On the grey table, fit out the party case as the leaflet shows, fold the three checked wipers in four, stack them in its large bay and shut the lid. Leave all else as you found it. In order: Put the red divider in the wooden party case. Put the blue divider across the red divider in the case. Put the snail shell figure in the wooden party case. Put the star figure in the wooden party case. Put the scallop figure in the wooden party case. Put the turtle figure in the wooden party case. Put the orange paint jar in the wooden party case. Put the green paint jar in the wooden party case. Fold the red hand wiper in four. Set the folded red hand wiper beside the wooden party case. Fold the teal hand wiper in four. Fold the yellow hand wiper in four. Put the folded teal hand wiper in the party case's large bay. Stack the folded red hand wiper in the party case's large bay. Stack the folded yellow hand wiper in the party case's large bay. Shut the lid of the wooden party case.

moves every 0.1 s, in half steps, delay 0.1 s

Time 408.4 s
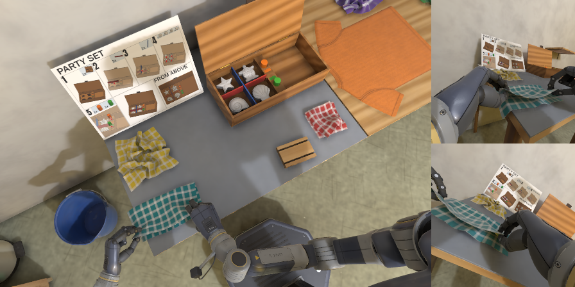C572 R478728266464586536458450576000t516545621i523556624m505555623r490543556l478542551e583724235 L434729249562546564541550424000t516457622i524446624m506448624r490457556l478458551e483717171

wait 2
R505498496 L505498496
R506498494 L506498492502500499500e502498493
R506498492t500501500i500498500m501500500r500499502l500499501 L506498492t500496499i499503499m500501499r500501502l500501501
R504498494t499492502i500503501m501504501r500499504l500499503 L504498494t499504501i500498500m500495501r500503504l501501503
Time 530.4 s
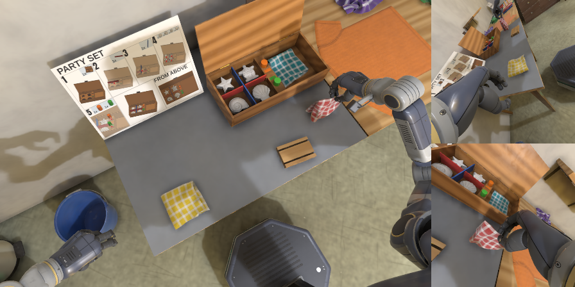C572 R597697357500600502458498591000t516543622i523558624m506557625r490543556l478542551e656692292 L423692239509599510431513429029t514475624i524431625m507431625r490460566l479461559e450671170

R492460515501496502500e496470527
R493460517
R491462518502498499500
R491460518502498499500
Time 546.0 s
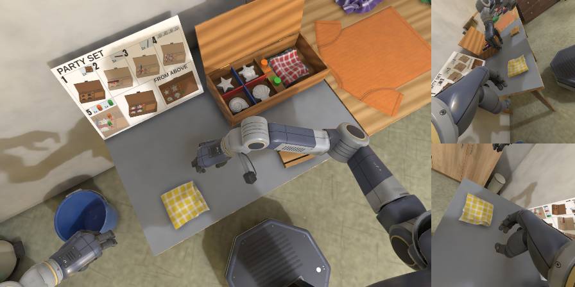C572 R491706297497600499402497481032t515523624i523570625m507571626r490540566l478539559e592684311 L423692239509599510431513429029t514475624i524431625m507431625r490460566l479461559e450671169

R443520440501484497500e437486480
R442524443501484497500e436484476
R442528443501486497500
R444530442503486495500
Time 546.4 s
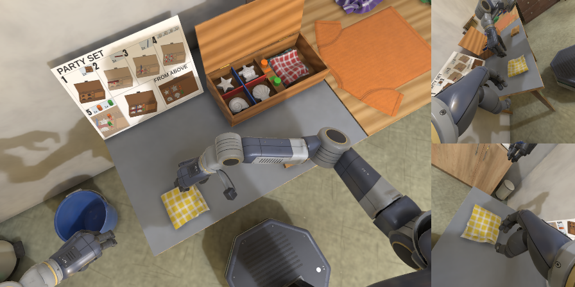C572 R478712284500600499405499469032t515523624i523570625m507571626r490540566l478539559e578682307 L423692239509599510431513428029t514475624i524431625m507431625r490460566l479461559e450671169

R444530444503486495500
R443530445503486497500
R444532444501488497500
R454532454501490497500
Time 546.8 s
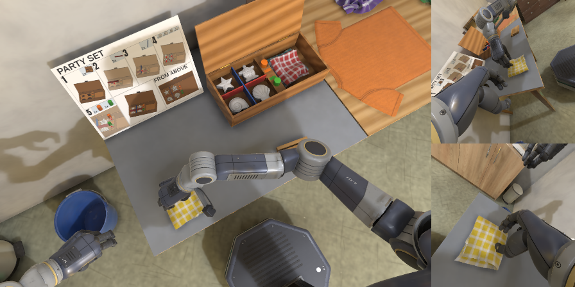C572 R465719272504600502409504459032t515523624i523570625m507571626r490540566l478539559e564680297 L423692239509599510431513428029t514475624i524431625m507431625r490460566l479461559e450671169

R466534467501492497500
R481532481
R493528492
R502524499501500502500
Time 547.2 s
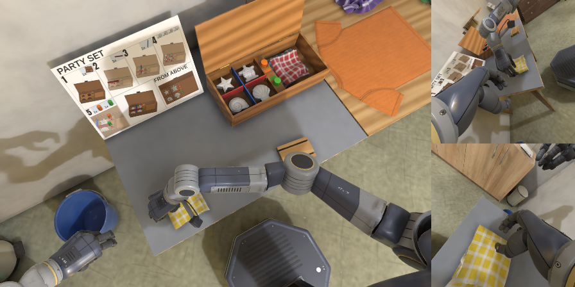C572 R459726266506600502411506455032t515523624i523570625m507571626r490540566l478539559e555679288 L423692239509599510431514428029t514475624i524431625m507431625r490460566l479461559e450671169

R504520499e499502498
R504520499
R502518499
hold
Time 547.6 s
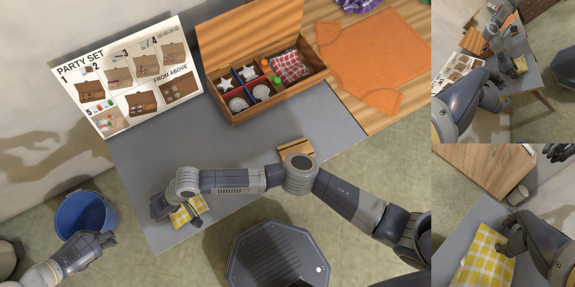C572 R458732266505600502411506455032t515523624i523570625m507570626r490540566l478539559e555681287 L423692239509599510431513429029t514475624i524431625m507431625r490460566l479461559e450671169

hold
Ri500501500
hold
Rt500501500i501500500m500499500
R504502501t501505499i500497499m500497499r500500499l500500499
R507502502499500503500t501509498i500495499m499495498r500500497l501500497
R509502501t501512497i499494499m499494498
